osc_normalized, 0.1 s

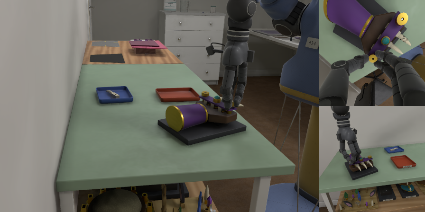R 721 95 922, 0 0 -100, -86 -51 0, 13, tips 0 -19 176, 15 18 178, -15 16 177. Camera 1366 749 1225, -49 -80 -34, -86 51 3

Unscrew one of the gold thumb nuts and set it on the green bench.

[-0.003, 0.000, -0.003, 0.000, 0.001, 0.317, 1.00, 0.000, 0.000, 0.000, 0.000, 0.000, 0.000, 0.000, 0.000, 0.000]
